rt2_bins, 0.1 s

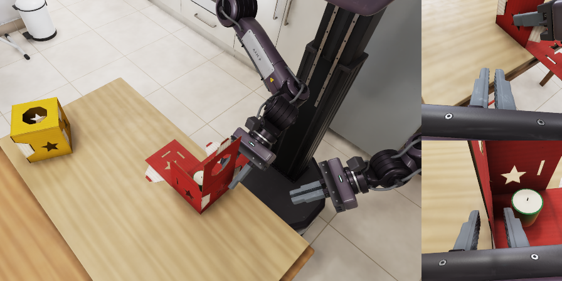R 441 61 835, 82 -1 -57, -1 -100 0, 30. L 360 210 846, 68 -54 -50, -63 -78 0, 7. Base. Camera 763 289 1495, -45 -41 -79, -72 70 5

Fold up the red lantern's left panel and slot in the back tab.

0 125 128 130 128 128 128 186 128 128 128 128 128 128 236 128 128 128
